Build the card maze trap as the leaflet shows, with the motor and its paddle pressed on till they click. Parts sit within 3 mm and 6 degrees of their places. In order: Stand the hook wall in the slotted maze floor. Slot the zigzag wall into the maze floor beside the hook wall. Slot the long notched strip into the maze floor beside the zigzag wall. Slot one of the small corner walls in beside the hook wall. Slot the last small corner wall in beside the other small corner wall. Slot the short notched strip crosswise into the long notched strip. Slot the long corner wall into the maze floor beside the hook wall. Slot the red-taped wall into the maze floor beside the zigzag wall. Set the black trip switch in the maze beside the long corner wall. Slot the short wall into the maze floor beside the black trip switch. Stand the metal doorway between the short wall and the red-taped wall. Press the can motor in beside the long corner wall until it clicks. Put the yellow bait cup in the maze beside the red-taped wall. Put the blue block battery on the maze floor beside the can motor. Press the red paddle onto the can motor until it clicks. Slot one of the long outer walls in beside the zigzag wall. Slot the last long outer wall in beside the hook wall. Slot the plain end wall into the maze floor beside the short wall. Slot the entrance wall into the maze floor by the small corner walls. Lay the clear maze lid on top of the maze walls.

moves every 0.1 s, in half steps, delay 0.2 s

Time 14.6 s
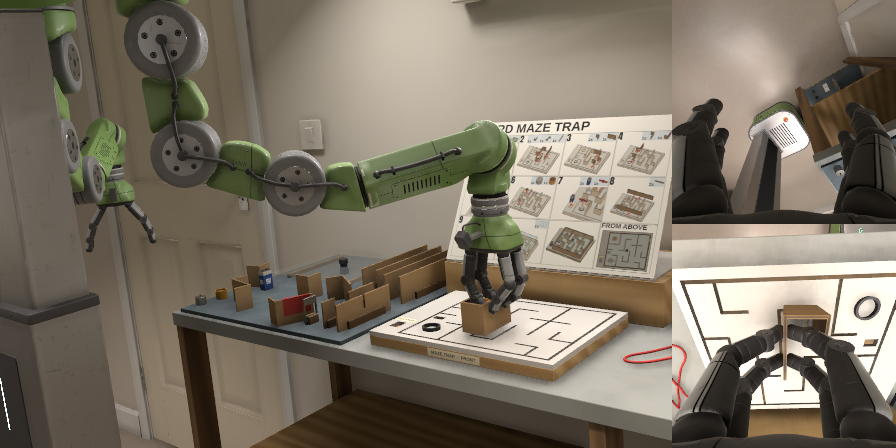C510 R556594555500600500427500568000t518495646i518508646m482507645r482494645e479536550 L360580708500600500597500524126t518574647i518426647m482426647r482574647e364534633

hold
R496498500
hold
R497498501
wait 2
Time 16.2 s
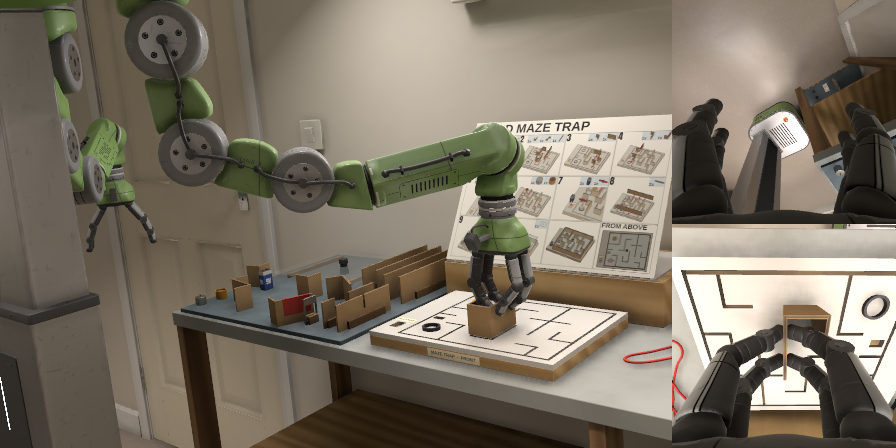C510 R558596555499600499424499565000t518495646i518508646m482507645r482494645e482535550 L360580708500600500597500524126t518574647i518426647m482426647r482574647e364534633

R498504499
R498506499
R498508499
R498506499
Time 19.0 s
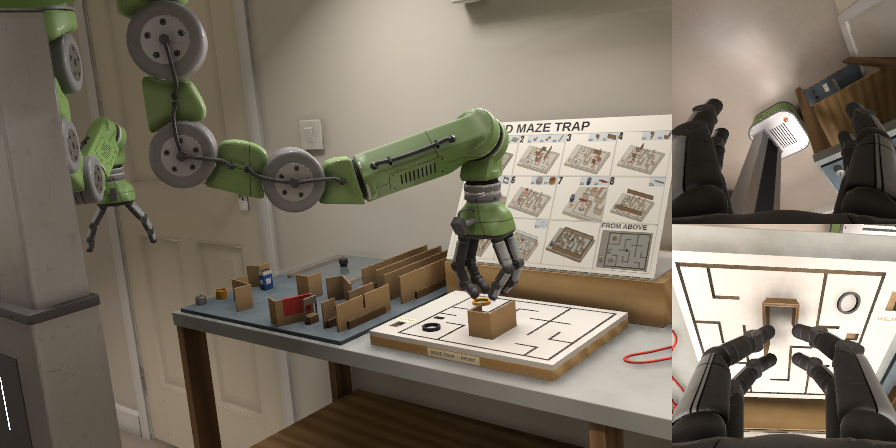C510 R548588568500600499418501557017t518483646i518517646m482517647r482483647e475535553 L360580708500600500597500524126t518574647i518426647m482426647r482574647e364534633

R409500607502468501500
R410502605502466501500
R410502605501464503500
R408500604501462503500
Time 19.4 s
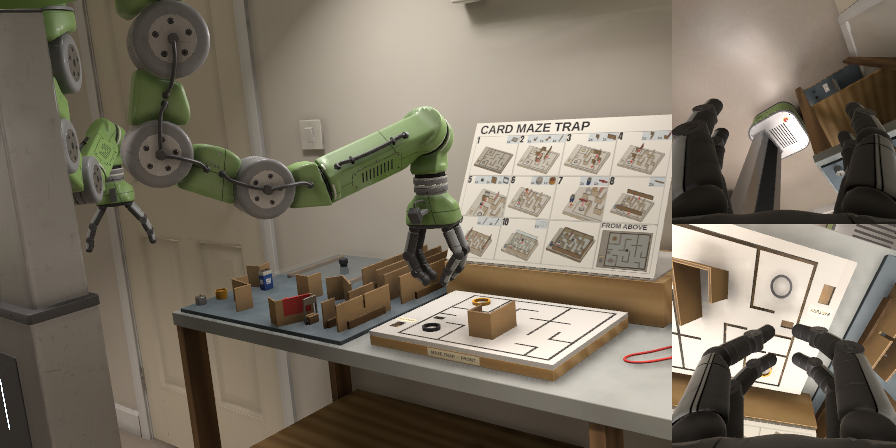C510 R531588588500600499408501540017t518483646i518517646m482517647r482483647e462538558 L360580708500600500597500524126t518574647i518426647m482426647r482574647e364534633

R404500604502462501500
R398502598502460501500
R394502592502460501500
R391500585502460504500
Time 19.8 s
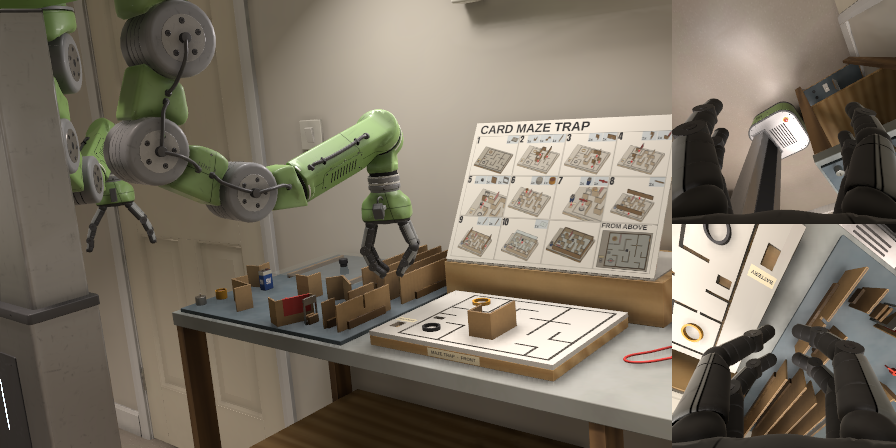C510 R509588612501600498401501510017t518483646i518517646m482517647r482483647e454539561 L360580708500600500597500524126t518574647i518426647m482426647r482574647e364534633

R387500581502458504500
R382500573502460501500
R378500568502462501500
R377500566501462503500
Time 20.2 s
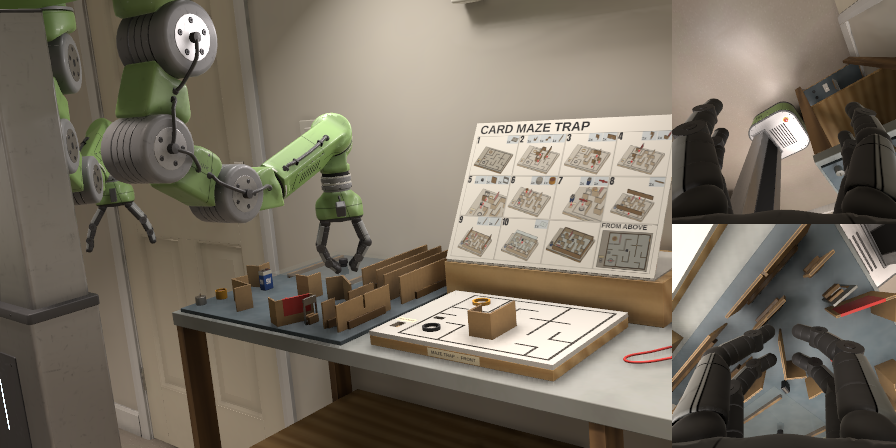C510 R485588629501600499402501482017t518483646i518517646m482517647r482483647e448540563 L360580708500600500597500524126t518574647i518426647m482426647r482574647e364534633

R377500566502464504500
R375500565502466504500
R375500565502468501500
R381504563502472501500
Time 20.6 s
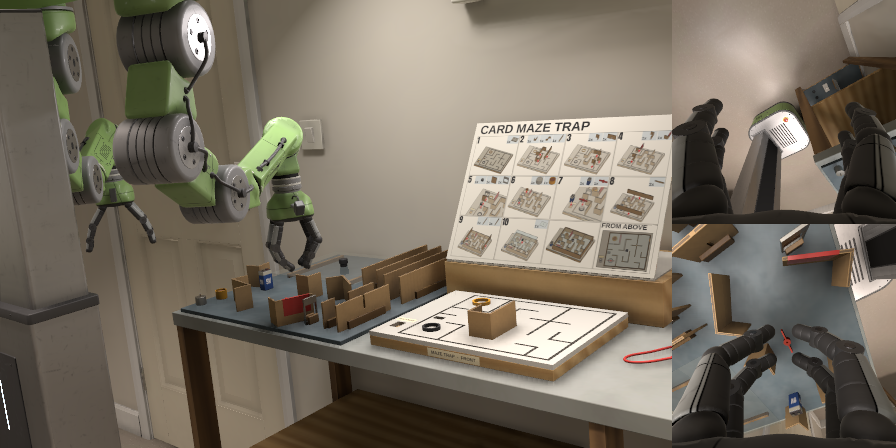C510 R460588643501600499410500457017t518483646i518517646m482517647r482483647e443540568 L360580708500600500597500524126t518574647i518426647m482426647r482574647e364534633

R388514558501478503500
R412526544501484503500
R447536525503490502500
R476532509503494502500
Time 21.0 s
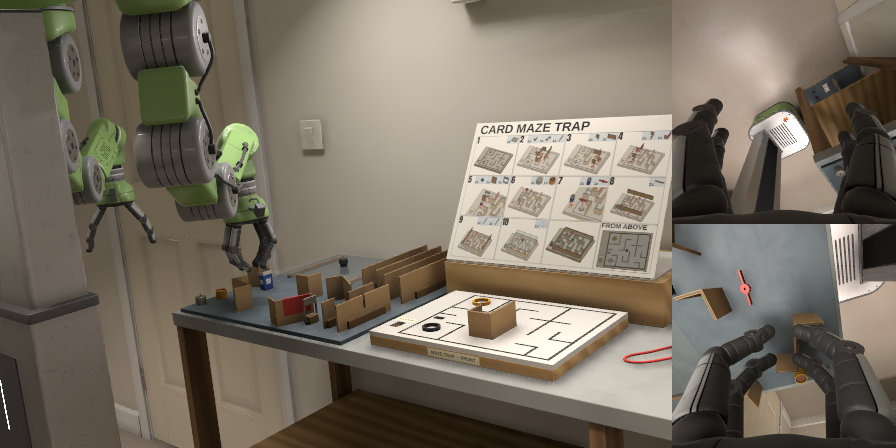C510 R439592654501600498417500445017t518483646i518517646m482517647r482483647e438540578 L360580708500600500597500524126t518574647i518426647m482426647r482574647e364534633

hold
hold
hold
R499500497
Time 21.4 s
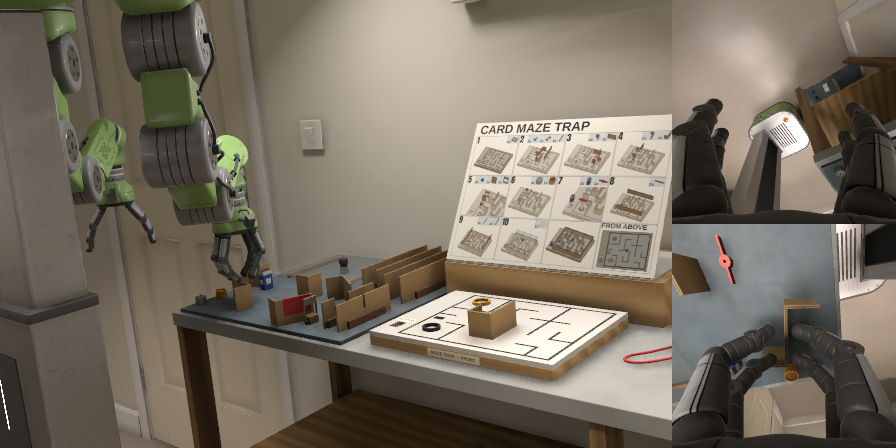C510 R438595655500600500418500443017t518483646i518517646m482517647r482483647e438542578 L360580708500600500597500524126t518574647i518426647m482426647r482574647e364534632

hold
hold
hold
hold
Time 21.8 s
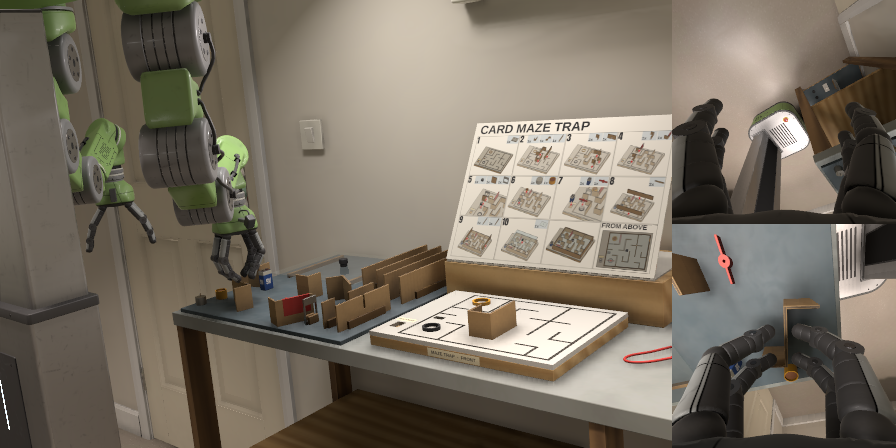C510 R438595655500600500418500443017t518483646i518517646m482517647r482483647e438542578 L360580708500600500597500524126t518574647i518426647m482426647r482574647e364534633

R503500495
hold
hold
Rm500499500
R497510498t500504500i500496500m500494500r500505500
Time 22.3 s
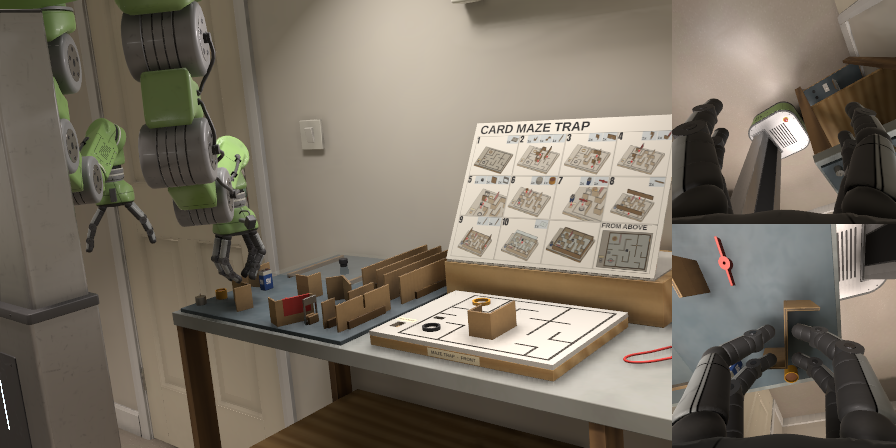C510 R438595655500600500418500443017t518483646i518517646m482517647r482483647e438542578 L360580708500600500597500524126t518574647i518426647m482426647r482574647e364534633

R495524497
R495526497t500504500i500495500m500494499r500505500
R498520496t500504500i500495500m500494499r500505500
R499510497t500504500i500495500m500494500r500505500
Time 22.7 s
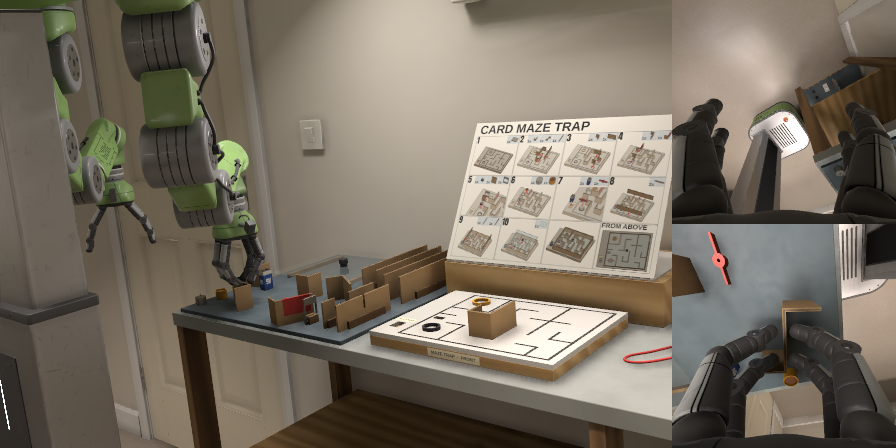C510 R437600655500600500418500443009t518488646i518512646m482511647r482488647e438543578 L360580708500600500597500524126t518574647i518426647m482426647r482574647e364534633

Rt500504500i500495500r500505500
Rt500504500i500495500m500501500r500501500
Rt500499500i500498500m500501499
Rt500511495i500484492m500481491r500518491
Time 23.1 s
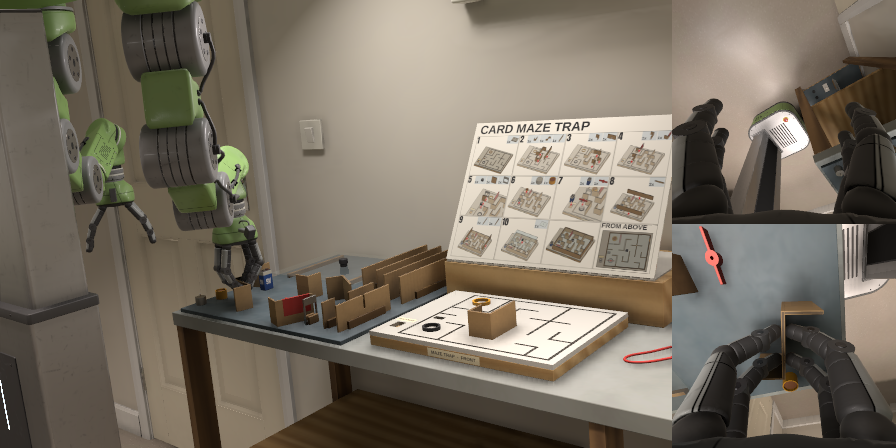C510 R437600655500600500418500443002t518491647i518509647m482508647r482490647e438544578 L360580708500600500597500524126t518574647i518426647m482426647r482574647e364534633

Rt500522487i500469480m500465479r500533479
Rt500530480i500460468m500457468r500542468
Ri500461470m500459469
hold
